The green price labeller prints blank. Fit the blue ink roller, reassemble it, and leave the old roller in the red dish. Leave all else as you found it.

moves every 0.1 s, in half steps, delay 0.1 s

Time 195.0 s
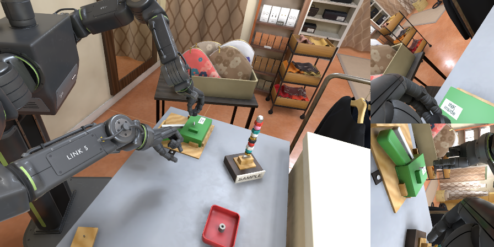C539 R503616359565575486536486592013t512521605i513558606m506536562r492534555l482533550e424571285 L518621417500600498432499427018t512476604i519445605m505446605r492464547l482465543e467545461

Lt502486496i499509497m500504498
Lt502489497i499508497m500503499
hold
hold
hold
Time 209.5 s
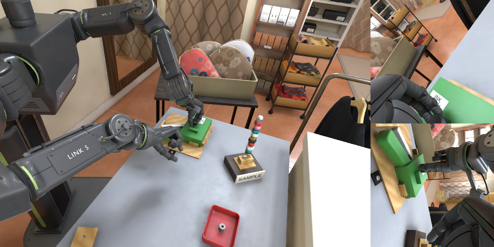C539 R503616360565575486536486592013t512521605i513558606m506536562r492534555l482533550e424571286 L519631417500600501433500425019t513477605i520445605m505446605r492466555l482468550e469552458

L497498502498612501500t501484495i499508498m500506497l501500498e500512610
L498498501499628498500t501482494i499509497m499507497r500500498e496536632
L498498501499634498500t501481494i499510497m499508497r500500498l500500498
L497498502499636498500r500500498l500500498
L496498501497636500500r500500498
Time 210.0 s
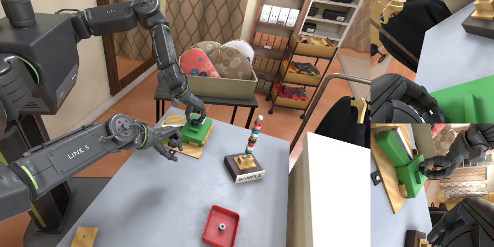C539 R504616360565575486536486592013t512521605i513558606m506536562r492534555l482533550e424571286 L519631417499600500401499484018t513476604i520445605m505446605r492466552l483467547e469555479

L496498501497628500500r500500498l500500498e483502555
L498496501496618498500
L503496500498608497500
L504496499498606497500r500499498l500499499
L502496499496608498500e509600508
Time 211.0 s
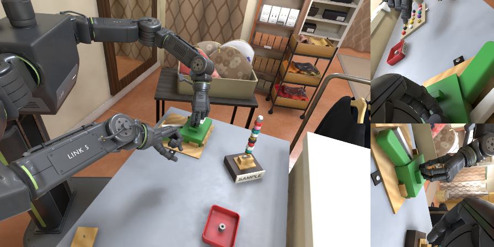C539 R503616360565575486536486592013t512521605i513558606m506536562r492534555l482533550e424571286 L519631417500600502509498600017t513476604i520445605m504447605r492466548l482466544e469576487

L494496499497544500500
hold
hold
L498498501502502499500
Lt501483494m501506497r499499500
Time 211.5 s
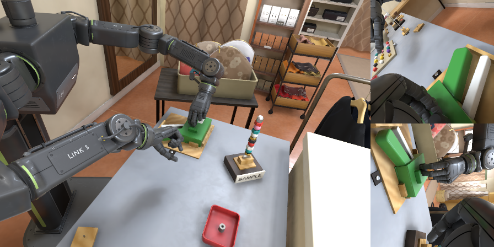C539 R503616360565575486536486592013t512521605i513558606m506536562r492534555l482533550e424571286 L519631416500600499543501590017t513476604i520445605m504447605r492465547l482465543e471578477

Lt501487496i499508498m501504499l500499500
hold
L496498501500498500500t500492498i499505499m500503499
L496498501500490500500t500498500i500501500m499501500l500501500
L497498502500472500500t500501500i500499500m499500500
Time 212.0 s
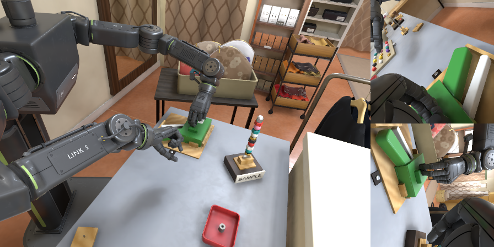C539 R503616360565575486536486592013t512521605i513558606m506536562r492534555l482533550e424571286 L519631416500600500542500591019t513477605i520445605m505446605r491464547l481464543e471578477

L497498502500442500500i500498500m500498500e490486557
L498498504502414499500t500501499i500497499m500498499
L498498504499390498500t500501500i500497500m500497500r501500500
L497498502499380498500t500504500i500496500m500495500r500500501l501501502e476428568
L496496501496386498500t500503500r501503503e484402532
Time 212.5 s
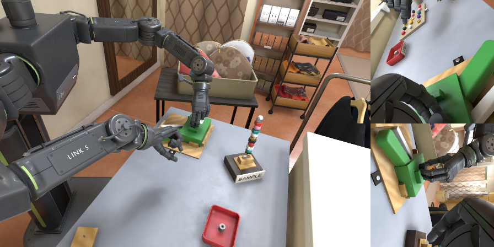C539 R503616360565575486536486592013t512521605i513558606m506536562r492534555l482533550e424571286 L520631417500600502492498600025t512479604i520441605m505444605r492464547l481466543e468574488

L494496499494396499500i500499500r500501504l501501505
L493496500496402501500r500501503e492394473
L494498502497404502500r499499504e498438474
L494498502498404501500l500501502e503480480
L498498501499394498500r500500503l500500501
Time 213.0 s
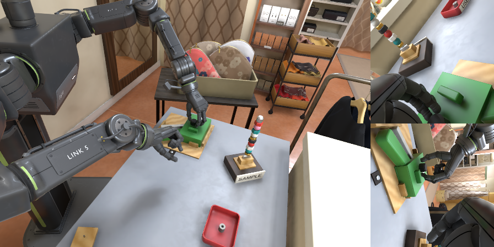C539 R503616359565575486536486592013t512521605i513558606m506536562r492534555l482533550e424571286 L519631417499600501426498568030t512482604i520440605m505440605r491466552l482467548e466555490

L501496502499382498500l500500501
L503496500499372496500l500500501e520506430
L502496499500366497500r500500501
L500496500500364497500e519498391
L497498500502366499500e511488374
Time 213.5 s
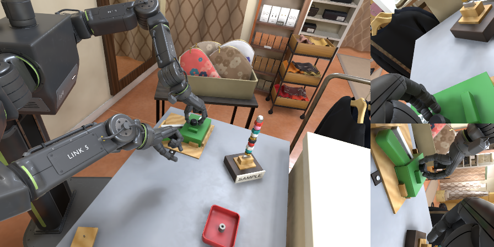C539 R503616360564575486536486592013t512521605i513558606m506536562r492534555l482533550e424571286 L519631417499600500401499488030t512482604i520440605m505440605r492466555l482467550e469555480

L497498502502374499500e504486375
L497498502503388500500e496488381
L496496501503418500500e493492410
hold
L497496500500480500500
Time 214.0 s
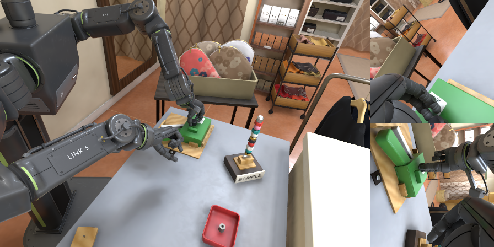C539 R503616360565575486536486592013t512521605i513558606m506536562r492534555l482533550e424571286 L519631417500600500438500421030t512482604i520440605m505440605r492466555l482467550e469553458

L497498502
hold
hold
L498498501500502500500t500496500i500504500m500504500
Lt500495500i500505500m500505500
L498498501500504500500i500505500
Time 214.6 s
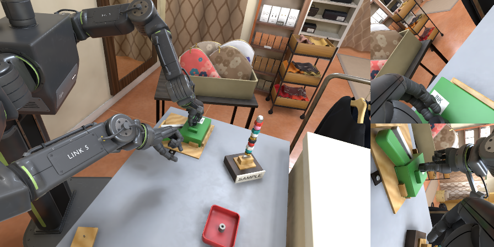C539 R503616360565575486536486592013t512521605i513558606m506536562r492534555l482533550e424571286 L519631417500600500442500418030t512482604i520440605m505440605r492466555l482467550e469552455

L497498502500506500500t500501500i500505500m500505500
L497500502500512500500t500501500i500505500m500505500
L497500502500520500500i500505500m501500500e503506520
L497500502500540500500t500494499i499502499m500502499
L496500501500564500500t501486497i499505498m500505498r500500498l501499499
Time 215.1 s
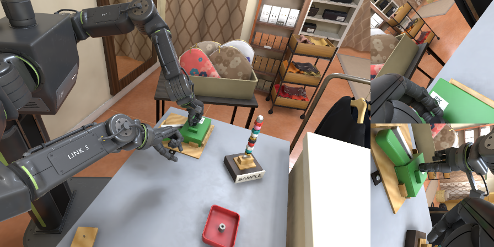C539 R503616360565575486536486592013t512521605i513558606m506536562r492534555l482533550e424571286 L519631417500600500437500422022t512481605i520447606m505446606r492466555l482467550e469552456

L497498500499592498500t501482495i499507497m499508497l501499498e500492580
L496498501497614500500t501485496m500506497r500500498e499512613
L496498501497628500500t500485496i499507498m500507497r500500498l501500498e496536632
L495498504497636500500t500483495i498508497m500508496r500500498l500500498
L495498504499638498500i498509497m500509496r500500498
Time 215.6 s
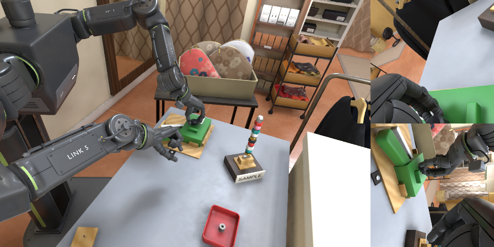C539 R503616360565575486536486592013t512521605i513558606m506536562r492534555l482533550e424571286 L519631416499600500403499476018t514477604i520448605m505446605r492466553l482467548e469553474

L495498504499636498500r500500498l500500498
L497498502499626498500r500500498
L497496502497614500500
L500496503496606498500r500500498l500499498e498538527
L501496502496606498500
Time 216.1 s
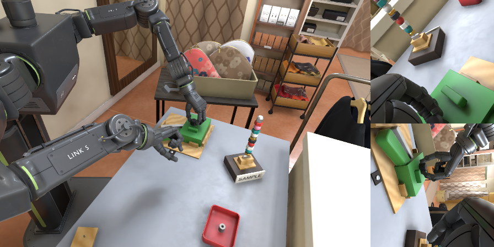C539 R504616360565575486536486592013t512521605i513558606m506536562r492534555l482533550e424571286 L519631417499600502423498564017t513476604i520447605m505446605r492466550l482467545e466556490

L500496503496610498500
L498498501496620501500r500499499l500499499
L498498501496626501500e519584446
L497498500496622501500
L496496501496610501500
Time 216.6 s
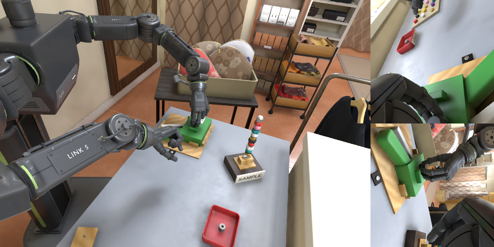C539 R503616360565575486536486592013t512521605i513558606m506536562r492534555l482533550e424571286 L519631417500600502493498600018t513477604i520447605m505446605r492465548l482465543e468573490

L494496499497576500500t499483494r500499499
L494496499497542500500
Lt498486496i499507498m499508498
Lt498489497i499505498m500506498
L497498502
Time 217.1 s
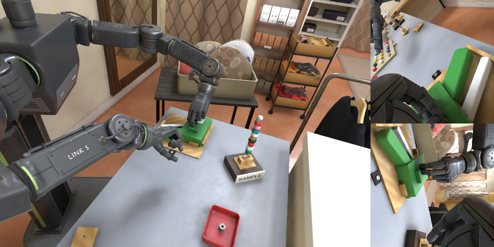C539 R504616360565575486536486592013t512521605i513558606m506536562r492534555l482533550e424571286 L519631417500600499543501590018t513477604i520448605m505446605r492464547l482465543e471579478

hold
L497498502502496499500t500493498i500503499m500504498
L497498502500488500500t500499500i500501500m499500500
L498498501500470500500t500501500i500499500m499499500e496490525
L498498501500440500500t500501500i500498500m500498500
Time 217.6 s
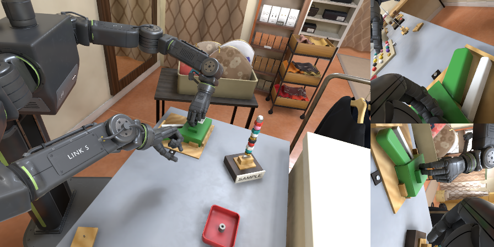C539 R504616360564575486536486592013t512521605i513558606m506536562r492534555l482533550e424571286 L519631417500600500541500591019t512478604i520447605m505446605r492464547l482465543e470578479

L498498504502410499500t500501500i500497500m500498500
Re503502500 L498498504500388500500t501502500i500497500m500498500e477452580
L497498502497380500500t501504500i500494500m500496500r500501502l500500501
L496496501496386501500t501502500r500502505l500502504e485400526
L496496501496396501500r500500504l500501503
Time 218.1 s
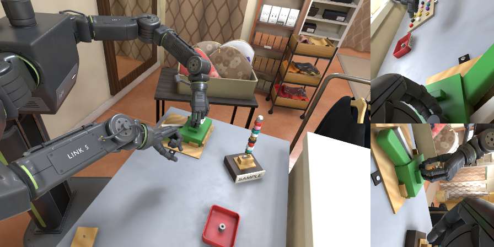C539 R503616360564575486536486592013t512521605i513558606m506536562r492534555l482533550e424571286 L519631417500600502481498598026t512481604i520443605m505442605r492464547l482465543e467571492

L494496502497404500500r500501502l501502505e494396469
L494498502498406501500r500500502e498442474
L496498501498404501500l501501503e504486479
L500498500499392498500
L503496500498380497500r500500502l500500501
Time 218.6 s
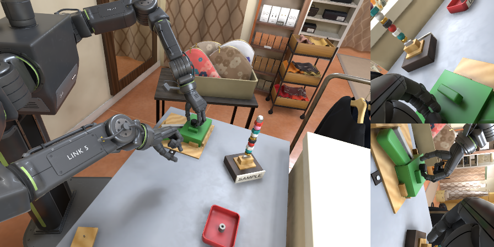C539 R503616359565575486536486592013t512521605i513558606m506536562r492534555l482533550e424572286 L518631417499600501426498567030t513482604i520439605m505440605r492466552l482467549e466554489

L502496499499370496500e520506430
L502496499500366497500
L500496500502366499500r500500501e519500391
L498498501502366499500e510486373
Re504494502 L497498502502376499500e504486375
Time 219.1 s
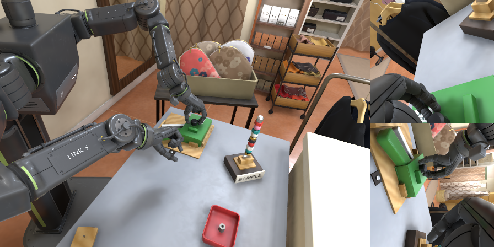C539 R503616360564575486536486592013t512521605i513558606m506536562r492534555l482533550e424572286 L519631417499600499403499477030t513482604i520439605m505439605r492466554l482467550e470556476

L497496502502390499500e496484381
L496496501502422499500e493490413
L497496500500456500500
hold
hold
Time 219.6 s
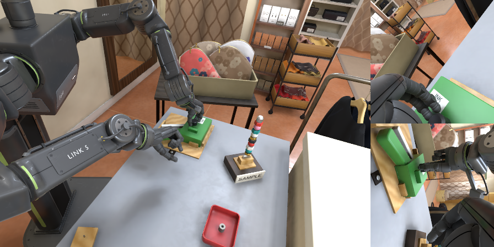C539 R503616360565575486536486592013t512521605i513558606m506536562r492534555l482533550e424571286 L519631417501600500440500420030t513482604i520439605m505439605r492466555l482467550e469552456

hold
hold
Lt500496500i500504500m500505500
Lt500495500
L497500502500504500500t500495500i500504500m500505500
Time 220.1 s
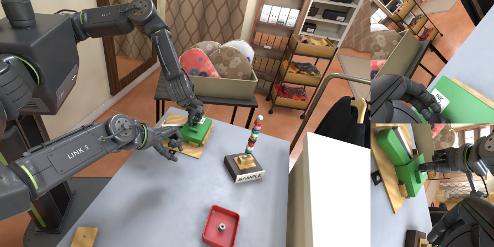C539 R503616360565575486536486592013t512521605i513558606m506536562r492534555l482533550e424571286 L519631417500600500442500419026t513480604i520441605m505442605r492466555l482467550e469552455

L497500502500506500500t500496500i500504500m500505500
L497498502500512500500t500501500i500504500m500505500
L497498502500520500500i500504501m500500499e504506519
L498500501500540500500t500494499i499501500m500503499
L498500501500564500500t501486496i499504498m500506497r500500498l500499498
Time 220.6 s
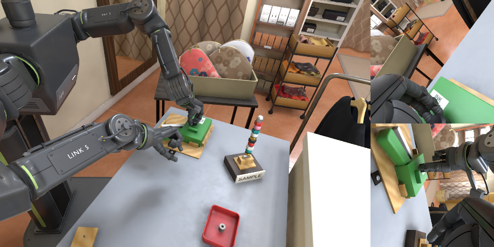C539 R503616360565575486536486592013t512521605i513558606m506536562r492534555l482533550e424571286 L519631417500600500435500424022t513479605i521445606m505445606r492466555l482467550e469552457

L498500501500592500500t501480494i498508497m500510496l501500498e500494580
L497498502500616500500t501484495m500508497r500500498l501500498e499514613
L496498501497628500500t500488497i499506498m500506498r500500498l501500498e496538632
L496498501497634500500t500486496i499507498m500507497r499500498l500500498
L496498501499636498500t500484495i499508497m500508496r499500498l500500498
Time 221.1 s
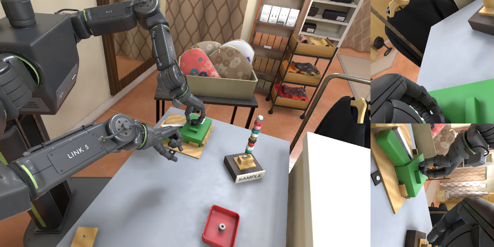C539 R503616360565575486536486592013t512521605i513558606m506536562r492534555l482533550e424571286 L519631417499600501403499477018t514476604i520445605m505447605r492466552l483467547e469553474

L496498501499634498500t500482494i499509497m500509496r500500498l500500498e480506577
L497498500499626498500r500500498
L500496500496614498500r500499498l500499498
L501496502496606498500t502483495r500499498
L501496502498604497500
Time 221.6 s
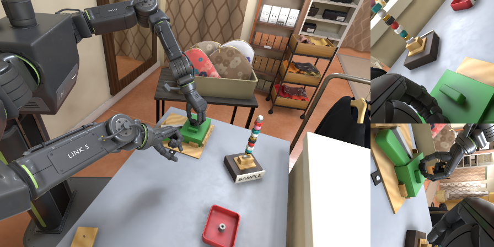C539 R504616360564575486536486592013t512521605i513558606m506536562r492534555l482533550e424571286 L519631417499600501428498570018t512476604i520445605m505446605r492465549l482466544e466556490

L501496502498610497500e509598506
L500498500499620498500i499508498r500499499l500499499
L497498500497628500500
L496498498496624501500
L494498499496610501500e524536402
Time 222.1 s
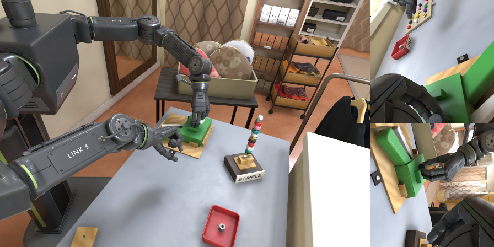C539 R503616360564575486536486592013t512521605i513558606m506536562r492534555l482533550e424571286 L519631417500600502502498600018t513476604i520445605m506447605r492464547l482465543e468573490

L494496499497576500500
L493496500499542498500
hold
Lt500485495i499507498m499508497
Lt500483495i499508498m499509497
